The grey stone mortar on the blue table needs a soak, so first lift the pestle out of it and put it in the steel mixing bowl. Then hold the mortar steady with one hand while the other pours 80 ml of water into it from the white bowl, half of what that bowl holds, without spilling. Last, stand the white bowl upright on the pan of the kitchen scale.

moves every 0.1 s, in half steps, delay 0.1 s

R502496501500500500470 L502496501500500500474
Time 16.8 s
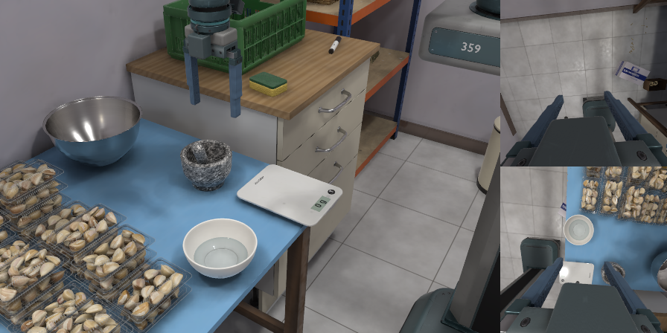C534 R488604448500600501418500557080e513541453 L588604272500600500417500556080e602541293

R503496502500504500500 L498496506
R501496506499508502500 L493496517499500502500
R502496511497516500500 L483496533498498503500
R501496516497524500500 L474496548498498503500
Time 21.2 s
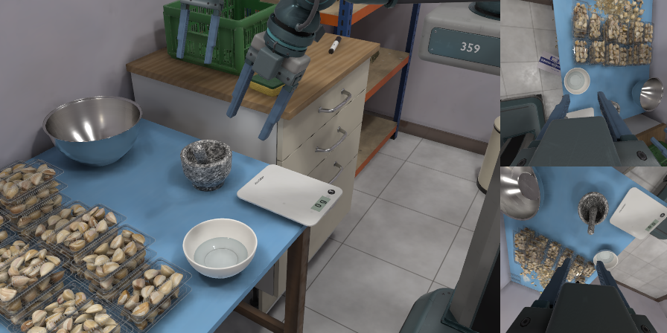C534 R473601498481594472596511473050e510541508 L501599425463592509422463551054e550541421

R501494506498508499500 L494494518
hold
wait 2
R503498500 L503500500
R503508500e500512500 L503508500e497512500
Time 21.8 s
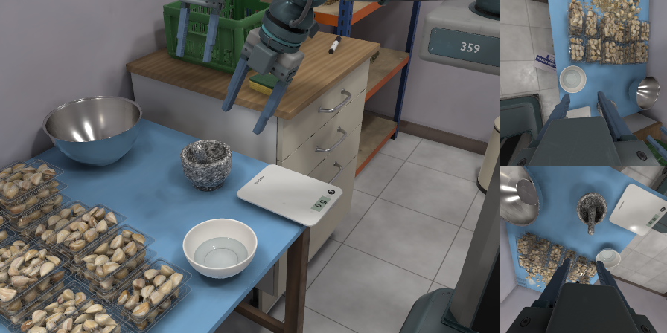C534 R473600499481594471595510469050e510541509 L500599428462592510422462550054e549541423

R503520500e500524500 L503520500e497524500
R503532500e500536500 L501534498e497536500
R503544500e498542499 L501544498e494542501
R502554501e495546496 L503554500e492546501
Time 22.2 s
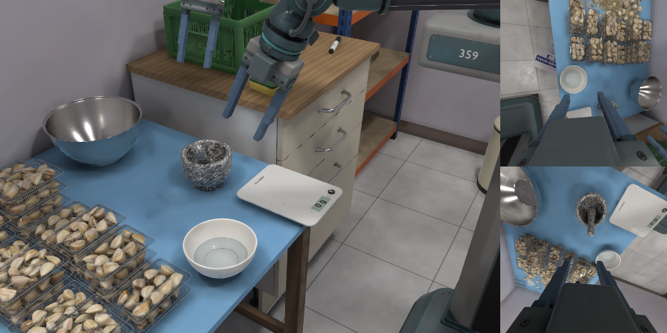C534 R473606499481594472595510469050e510548509 L500605428462592510422463550054e549548423

R500556500e495546496 L503556500e492546501
R503554500e497546498 L503554500e493546502
R503552500e501546498 L503552500e497546500
R503552500e498546499 L503554500e496546502
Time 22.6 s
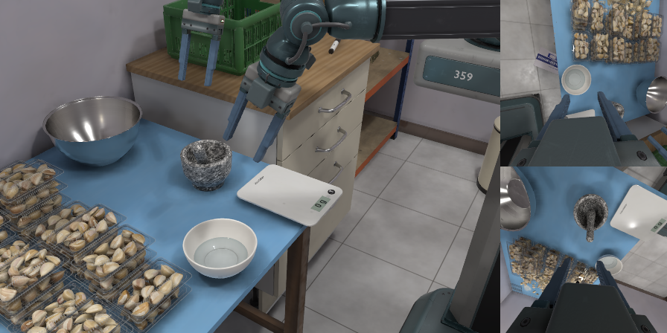C534 R473617499482595473595509470050e509558509 L500615428464593509421464550054e548558423

R503552500e498546499 L503552500e496546502
R503552500e500546500 L503552500e497546500
R503552500e498546499 L503552500e497546500
R503554500e498546499 L502554501e494546501
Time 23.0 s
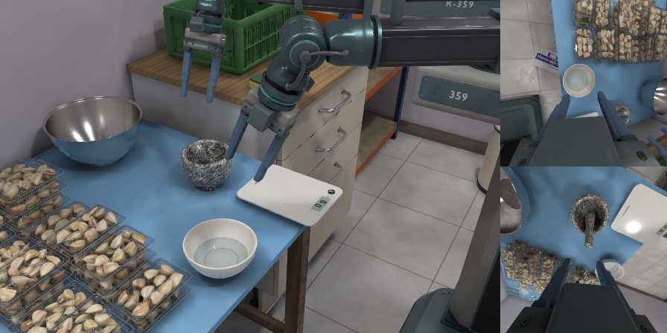C534 R473625499482595473595509470050e509566509 L500624428464593509422464550054e548566423

R503554500e498546499 L500554500e494546501
R501552498e498546499 L503552500e497546500
R500550500e499546502 L503552500e500546500
R502552501e500546500 L503552500e497546500
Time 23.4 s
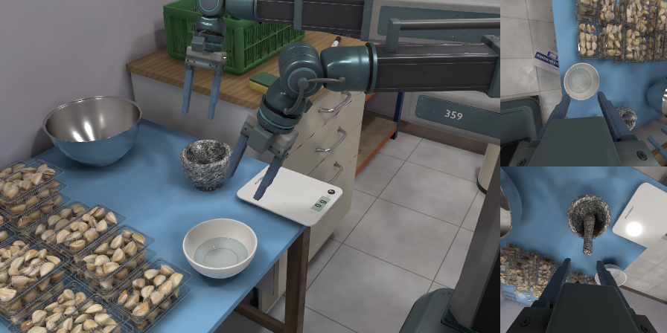C534 R473636499482595473595509470050e509578509 L500635428464593510422464550054e548578423

R502550501e502546501 L501550498e499546502
R503540500e505546504 L503540500e506546499
R503526500e505534504 L503528500e506534499
R503510500e503516502 Le502516501
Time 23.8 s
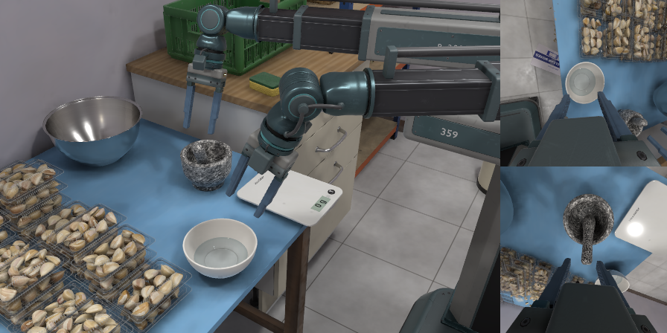C534 R473646499481594472595510469050e510587509 L500645428462592510422463550054e549587423

hold
hold
hold
hold
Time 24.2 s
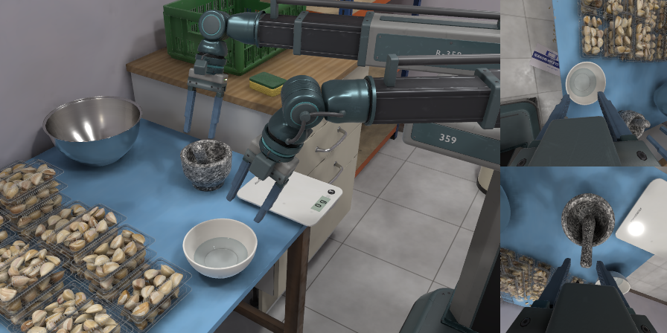C534 R473647499481594472595510469050e510587509 L500645428462592510422462550054e549587423

R503498500 L502500501
R503510500e500514500 L502510501e497514500
R502528501e500530500 L503528500e497530500
R502544501e498542499 L501544498e494542501
R503554500e498548496 L501554498e492548501
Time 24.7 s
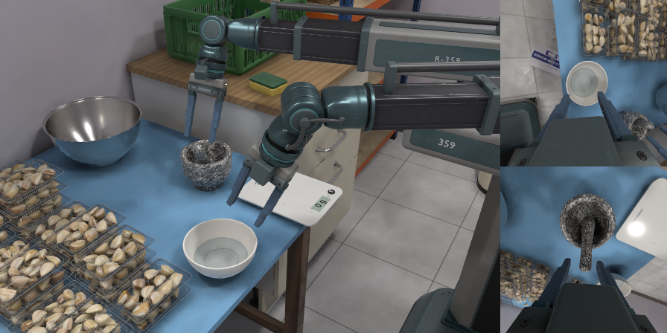C534 R473651499481594472595510469050e510590509 L500650428462592510422463550054e549590423

R503556500e496546495 L503556500e490546503
R503554500e497546498 L503554500e493546502
R502546501e500546503 L502546501e500546500
R501532498e504538505 L502532501e506538499
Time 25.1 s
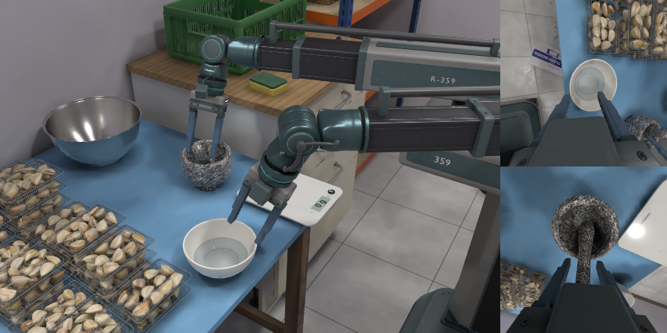C534 R473663499482594472595509470050e509603509 L500661428463592510422464550054e549603423

hold
R503496500
hold
L501496498
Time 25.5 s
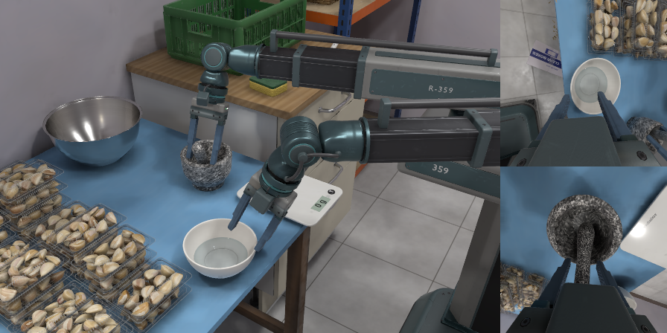C534 R473665499481594472595510469050e510606509 L500663428462592510422462550054e549606423

hold
R502496501500500500460
R502496501500500500460
R503496500500500500460
hold
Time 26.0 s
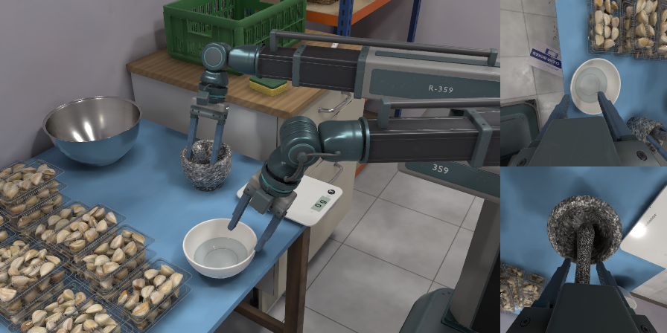C534 R473665499481594471595510469044e510605509 L500663428462592510422463550054e549605423

R503496500500500500463
hold
hold
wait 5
R500488500e500492500 L503490500e499492502
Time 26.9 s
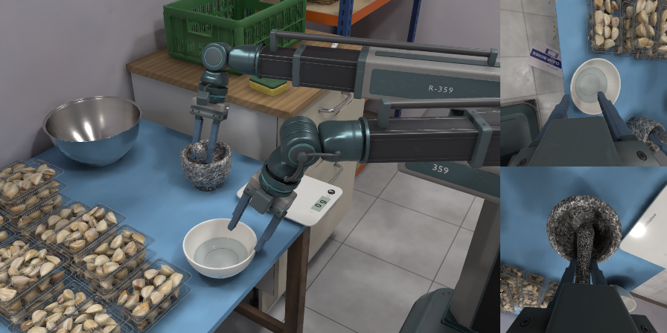C534 R473665499481594472595510469026e510605509 L500663428462592510422463550054e549605423

R500476500e500480500 L503476500e499480502
R503460500e500464500 L503460500e500464500
R504444501e505456504 L503446500e503456500
R503434500e508452506 L503436500e506452499
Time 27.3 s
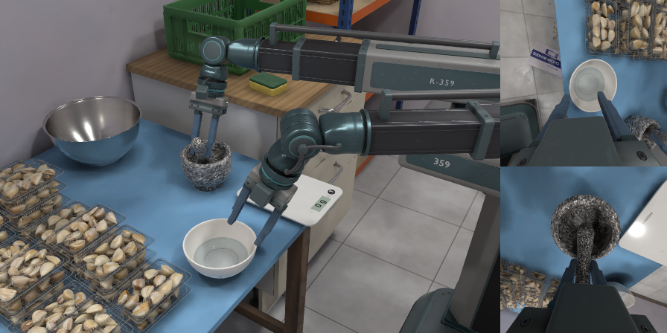C534 R473660499481594471595510469026e510602509 L500658428462592510422462550054e549602423

R503436500502500501500e504454505 L502438501e506454499
R503436500e503454502 L502440501e502454501
R502438501e500454503 L502442501e499454502
R502438501e498454503 L503440500e500454500
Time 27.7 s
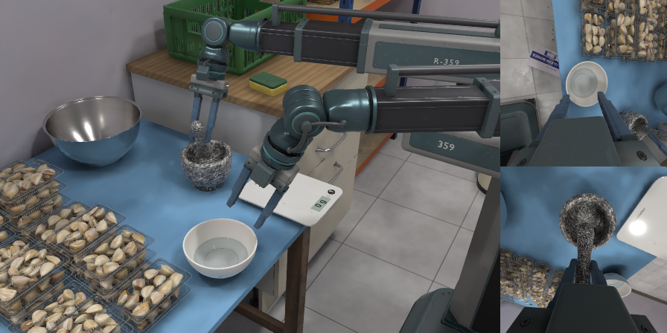C534 R473648499480593470595511469026e511589510 L500647428461591510423461550054e550589422

R503438500e499454502 L503440500e500454500
R503438500e499454502 L501442498e500454500
R503444500e497454498 L501448498e494454501
R503456500e494460495 L503460500e490460503
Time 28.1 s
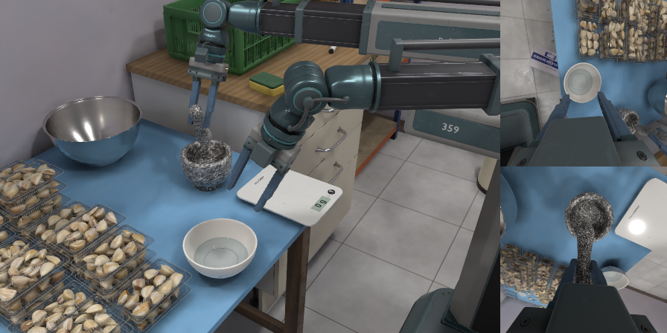C534 R473638499480593471595511469026e511579510 L500637428461592510422462550054e550579422

L503478500
L502492501
hold
hold
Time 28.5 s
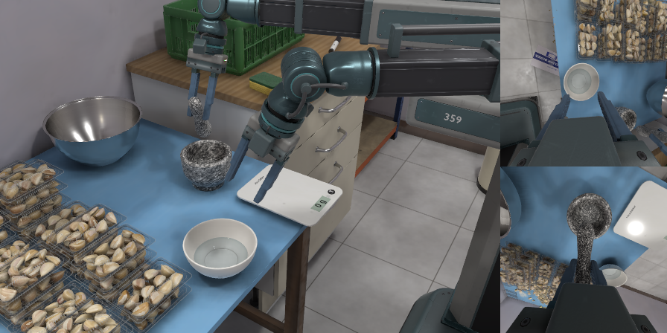C534 R473636499481594472595510469026e510576509 L500634428462592510422463550054e549576423

R502494501
hold
R498496506504498501500
R490496513508494503500
R479498525512488504500
R471500533518482506500
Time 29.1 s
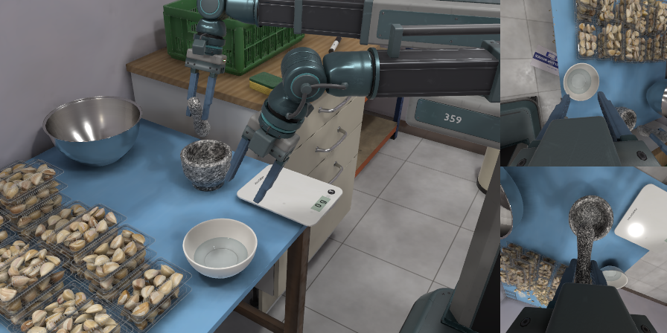C534 R471636500480594474595512473026e508576510 L500634428462592510422463550054e549576423

R460500540521478508500 L504496498
R455500544524476508500
R451500546525474506500
R447500545525472506500
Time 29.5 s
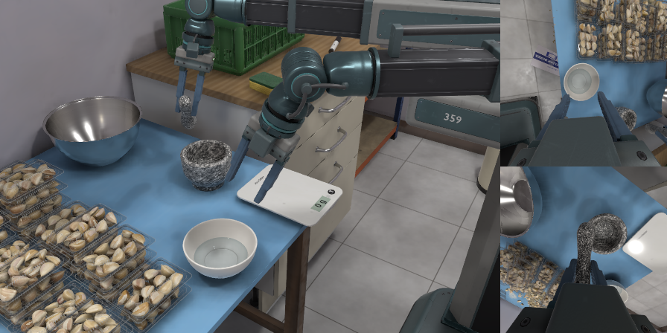C534 R463637509479597486598520491026e500576511 L500634427462592510422463550054e549576422

R445496544524472505500
R444496543524474505500
R440494540524474505500
R437492538524472505500
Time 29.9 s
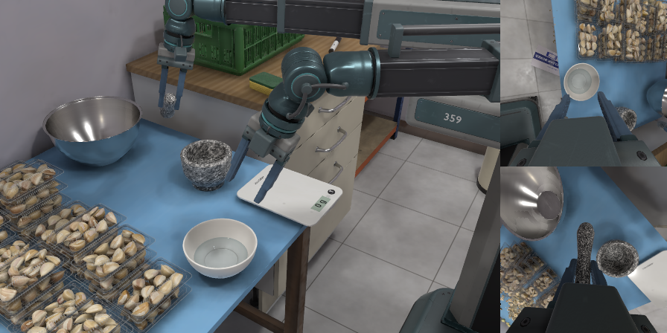C534 R450638518477597498596523514026e488576513 L500634427462592510422463550054e549576422

R434492538525472503500
R433490537526474502500
R430490538524474501500
R429488535523472502500 L504498498
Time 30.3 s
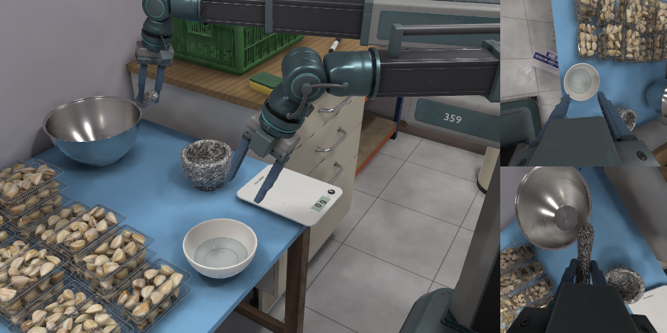C534 R436637526475596510591520536026e475576514 L500634427462592510422463550054e549576422

R425486534524472501500
R423484533524472501500
R420484531523472499500
R421484529523474499500 L503496500
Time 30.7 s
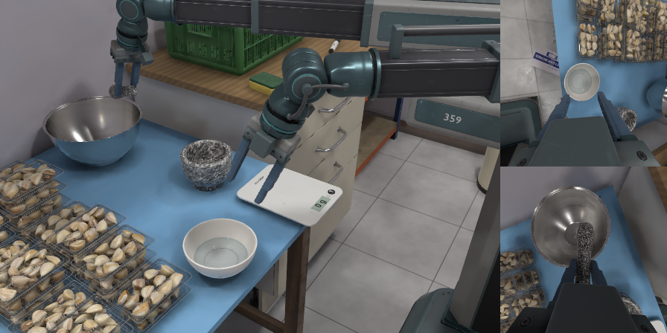C534 R420636534472594521581512557026e461576515 L500634427462592510422463550054e550576422

R436484522518480499500
R454486516514486498500
R466486512511488498500
R470486510510490500500
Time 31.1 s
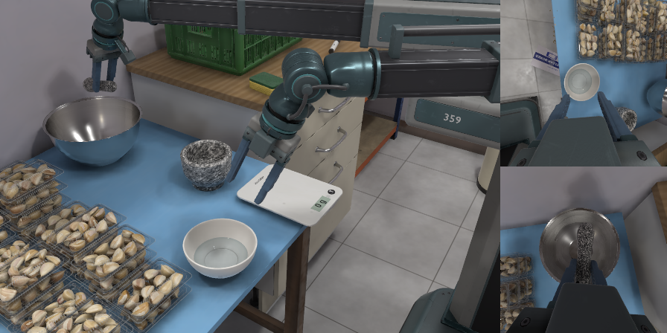C534 R407634538471591528573503568026e450576515 L500634427462592510422463550054e550576422

R476488509507492500500
R486490505
R496490502502498501500
hold
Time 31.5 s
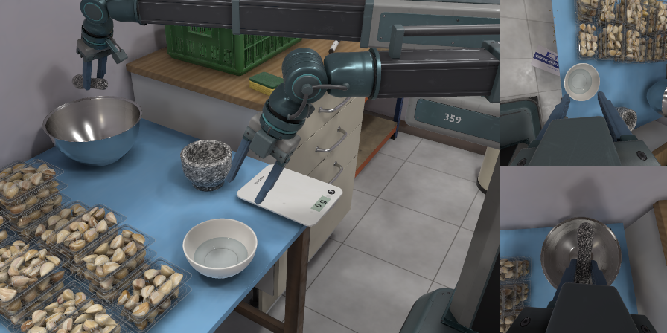C534 R402634540470590530569499572026e447576515 L500634427462592510422463550054e550576422

hold
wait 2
R503494500 L503498500
R503500500e497508500 L503504500e499508502
R503512500e497520500 L503516500e499520502
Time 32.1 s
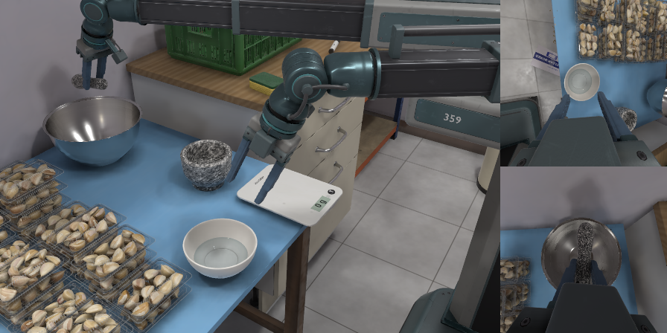C534 R402634540469590530569500572026e447577515 L500635427462592510422463550054e550577422

R503524500e497532500 L503528500e499532502
R503536500e496540502 L503540500e496540502
R503546500e493546502 L503550500e493546502
R502552501e491546506 L502554501e490546503
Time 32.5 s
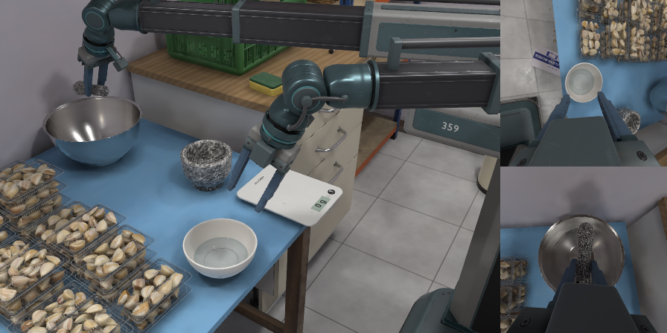C534 R402641539469590530569500572026e447585515 L500642427462592510422463550054e549585422

R502550501e492546504 L502554501e490546503
R503550500e495546504 L503554500e493546502
R503546500e497546500 L503552500e497546500
R503546500e497546500 L503550500e497546500
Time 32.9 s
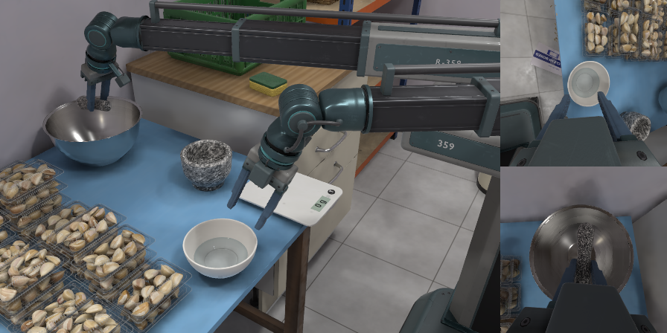C534 R402651539470591529569500572026e446595516 L500652427464593509421464550054e549595422

R503548500e497546500 L503552500e496546502
R503548500e497546500 L503552500e496546502
R503546500e497546500 L502550501e496546502
R502546501e497546500 L502552501e497546500
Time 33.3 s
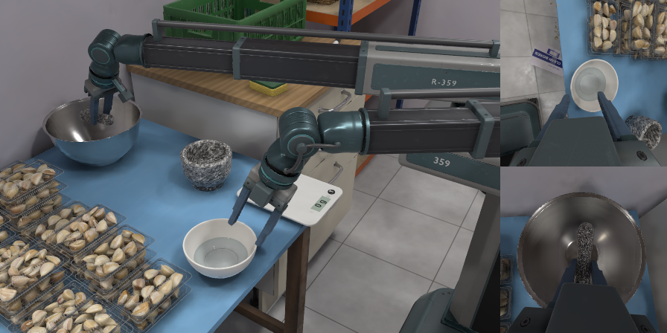C534 R402661539470591529569500572026e446605516 L500662427464593509421464550054e549605422

R503546500e497546500 L503552500e497546500
R503548500e496546502 L503552500e497546500
R503548500e497546500 L503552500e497546500
R502548501e496546502 L503552500e496546502
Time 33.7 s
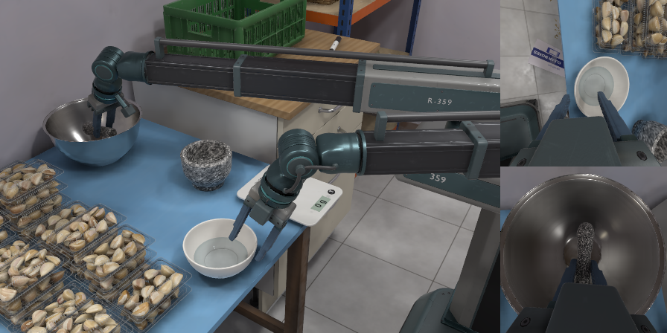C534 R402671539470591529569500572026e446615516 L500672427464593510422464550054e549615422

R502544501e498546499 L503548500e499546502
R503534500e504546495 L503540500e506546499
R503520500e504532495 L500526500e503532500
R503506500e498516499 Le500516500
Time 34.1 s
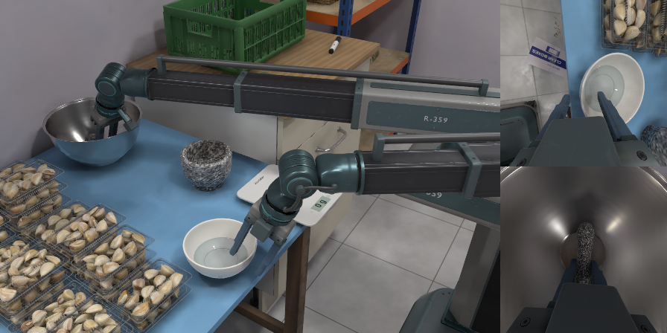C534 R402680540469590530569500572026e447622516 L500680427463592510422463550054e549622422

hold
L504494501
hold
R503492500 L503496500
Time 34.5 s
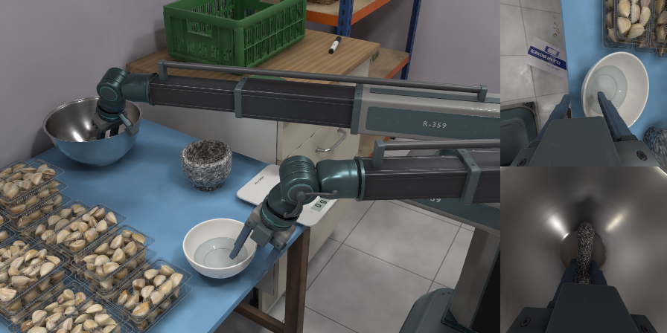C534 R402681540469590530569500572026e447624515 L500682427462592510422462550054e550624422

R503494500500500500522 L503496500500500500460
L503496500500500500460
L502496501500500500460
hold
hold
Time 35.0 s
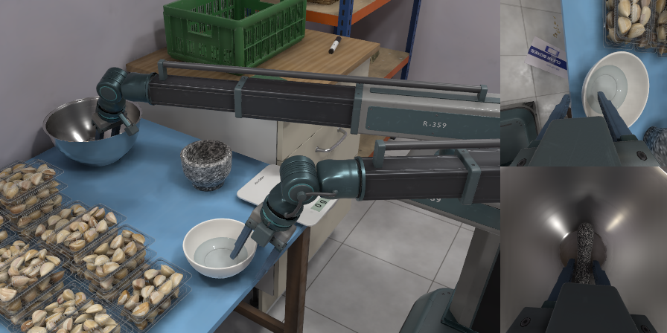C534 R402681539469590530569500572048e447624516 L500682427462592510422463550054e550624422

hold
hold
L503496500500500500460
L503496500500500500464
